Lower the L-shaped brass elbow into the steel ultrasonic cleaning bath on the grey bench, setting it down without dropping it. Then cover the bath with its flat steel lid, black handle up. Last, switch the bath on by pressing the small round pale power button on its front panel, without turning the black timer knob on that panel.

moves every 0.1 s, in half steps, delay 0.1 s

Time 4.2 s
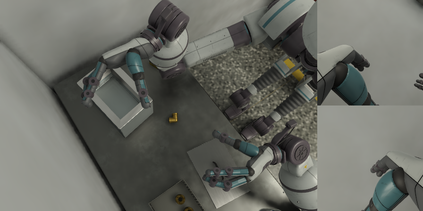C571 R473644302495516401400505505119t521486652i530630654m506630655e510746381 L537680274404506528528544586119t521513652i530370654m506370654e661761220

hold
R500496500 L500496500e491512509
R502486501e507490485 L502486501e473534529
R501472503e513478477 L501474503e459544545
R502462501e515468478 L502462501e457534551
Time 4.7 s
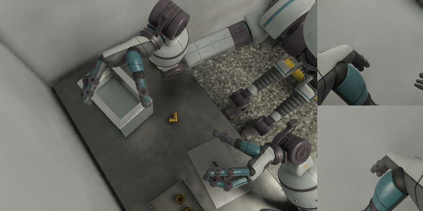C571 R473642302495515401400504505119t521486652i530630654m506630655e511745380 L537678274404506528528544585119t521514652i530370654m506370654e659764222

R501500498e497498505 L500502496
hold
hold
R502502496 L500500500
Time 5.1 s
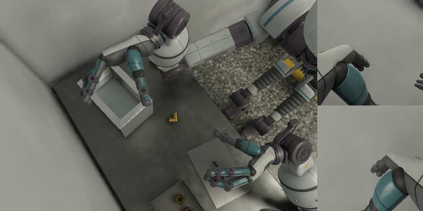C571 R473642302495516401400504506119t521486652i530630654m506630655e511745380 L537678274404506528528544586119t521514652i530370654m506370654e658764223

hold
R497500501
Le516472483
Le531448470
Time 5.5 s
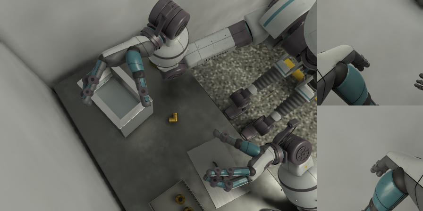C571 R473642302495516401400505506119t521486652i530630654m506630655e511745380 L537678274404506528528544586119t521514652i530370654m506370654e658764223

Le536438466
Le534438469
Le530440474
hold
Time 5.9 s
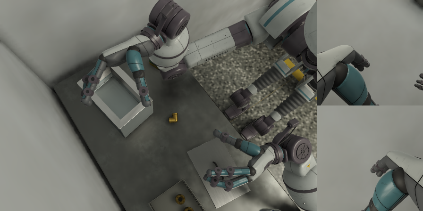C571 R473642302495516401400505506119t521486652i530630654m506630655e511745380 L537678274404506528527544586119t521514652i530370654m506370654e664753217

hold
L500502500
hold
hold
hold
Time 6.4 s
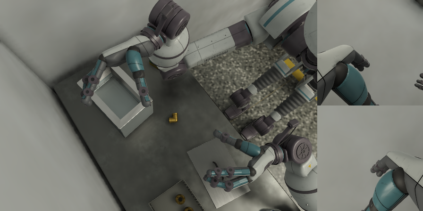C571 R473642302495516401400505505119t521486652i530630654m506630655e511745380 L537678274404506528528544586119t521514652i530370654m506370654e667749215

R502496501 L502496501
R502486501e508490488 L502486501e478530519
R502474501e513480482 L502472501e461552537
R502462501499500502500e516468481 L500464500e457550546
R502452501e514458480 L502454501e456534548
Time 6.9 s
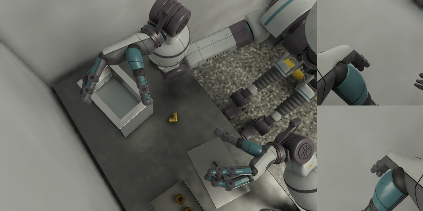C571 R473639302495515401400504505119t521486652i530630654m506630655e512742377 L537675274404506528528544585119t521514652i530370654m506370654e662754219

R504442502e512446479 L502444501499500502500e449524549
R502444501e510448483 L500446500e453512544
R500456500e510456487 L500456500e468502536
R500460500e510460492 L500460500e474494532
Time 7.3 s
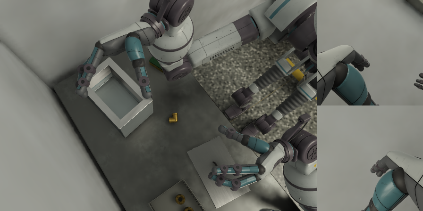C571 R474628302495515401400504505119t521486652i530630654m506630655e515732373 L538664274404506528528544585119t521514652i530370654m506370654e653758228

R500458500e510460492 L500458500e474492532
R500458500e510460492 L499458502e477488531
R500460500e510460493 L499458502e479486530
R502458501e510458493 L500458500e479484532
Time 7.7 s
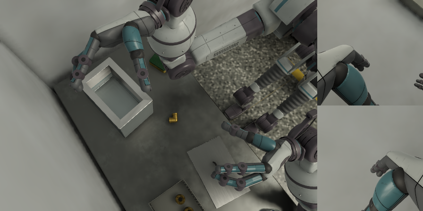C571 R474619302495515401400504505119t521486652i530630654m506630655e517723371 L538655274404506529528544585119t521514652i530370654m506370654e648756234

R502456501e510456492 L500456500e479484532
R500456500e510458492 L500458500e480482533
R500456500e512456492 L500456500e480482535
R500458500e512456492 L500458500e481482537
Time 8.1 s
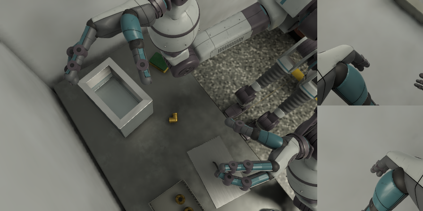C571 R474609302495515401400504505119t521486652i530630654m506630655e519714370 L538646274404506528528544585119t521514652i530370654m506370654e644752241

R500458500e514458493 L500458500e479482541
R498464499e517462492 L500462500e481486546
R498468499e519464493 L498466499e483488552
R496480498e522474495 L498476499e492494556
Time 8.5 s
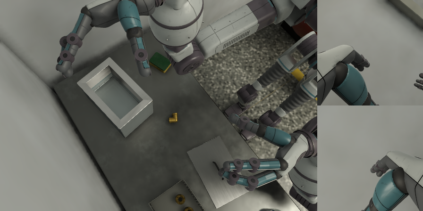C571 R474600302495515401400504505119t521486652i530630654m506630655e522705368 L538637274404506528528544585119t521514652i530370654m506370654e639749249

R495494496501500498500e519486491 L496492498e486508555
R495504496e510498492 L496502498e483514541
Re503504495 L496506498501498498500e487512518
L499496497
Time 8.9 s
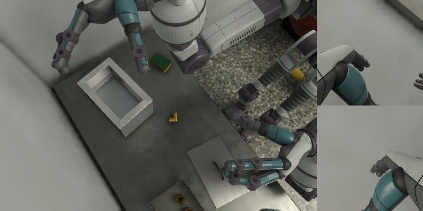C571 R473599302496515401400505505119t521486652i530630654m506630655e526702367 L537635274404506529528544585119t521514652i530370654m506370654e637750260

hold
hold
Lm500501500
Li498500500m500515501
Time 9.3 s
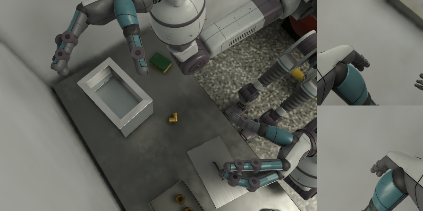C571 R473599302495515401400504505119t521486652i530630654m506630655e526702367 L537635274404507528528544585119t521514652i530370654m506370654e636750260

Li495500500m500552485
Li493500499m502570456
Li494500499m503555446
R502498501 Lm502524459
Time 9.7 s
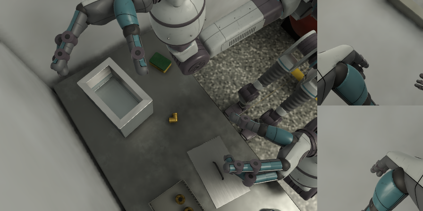C571 R473599302495515401400505505119t521486652i530630654m506630655e526702367 L537635273404507528528544585097t521514652i525371653m506422639e636750260

hold
Lm500502492
Lm500500494
hold
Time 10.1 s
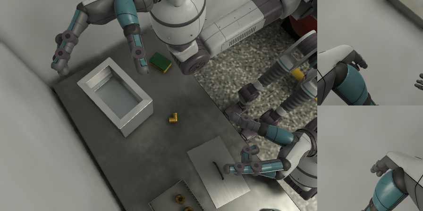C571 R473599302495515401400504505119t521486652i530630654m506630655e526702367 L537634274404507528528544585085t521514652i522371653m508446597e636750260

hold
hold
hold
R504522515503500499500e485516542 L497512505495506497500t500497501i500510502
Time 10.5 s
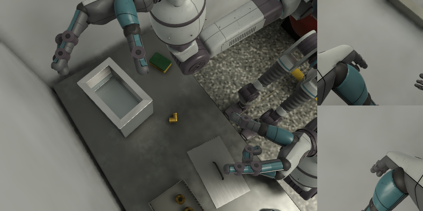C571 R473598302495515401400504505119t521486652i530630654m506630655e526702367 L537634274404507528528544585085t521514652i522371653m508446593e636750260

R508546530506502501500e470534588 L495528511488512492500t500494501i500514502
R512570550509502500500e474554605 L494542517482518487500t500491501i500515501
R517584559509502500500e491564586 L493548521478522485500t500490500i500507500
R521594560512500499500 L493552521477524483500t500489500i500505500
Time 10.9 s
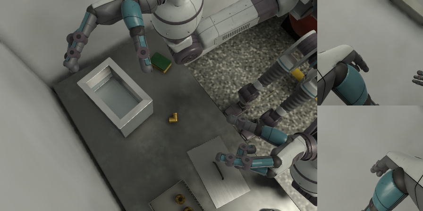C571 R475609309494520402400504507119t521486652i530630654m506630655e522708380 L536641277408516536539550578070t522506653i522386654m508446593e644749255

R521596558513500500500 L493554521475524482500
R519594559513502500500 L494554522474526484500t500492501i500512501m500500499
R518596561512502499500 L492556523474526484500t499498500i499501500m501500500
R519596564512502499500 L491554524474526484500t500497500i500502500
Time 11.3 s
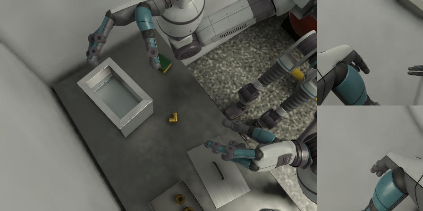C571 R479630321492528404401504510119t521486652i530630654m506630655e524724394 L535654282418534546557556560055t522495654i522394655m508446592e657744244

R520596562513500500500 L490556526474526486500t500499500i500495500m500500501
R518596561513500500500 L491558524474524486500t500499500
R519596559514502498500 L491556524474524486500
R520596562514502498500 L492556527473526487500
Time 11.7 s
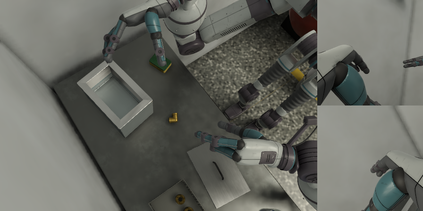C571 R483650334491535407401503511119t521486652i530630654m506630655e531739408 L533666287431551551572559538056t521494653i522390655m508446593e665735236

R520596562512502499500 L492556527472526489500
R518596561512502499500 L490558526472524489500
R518594561513502500500 L489556528471524491500
R519594559513502500500 L489558528470524493500
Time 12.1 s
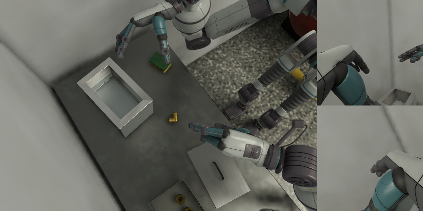C571 R487670347489543411401503514119t521486652i530630654m506630655e542754422 L532679293445566551581558512056t521494653i522390655m508446593e667728231

R519596559512502499500 L491558529470524493500
R519594559512502499500 L492558527470524493500
R519594559512502497500 L492556527469526495500
R519596559514502498500 L491556529470526499500
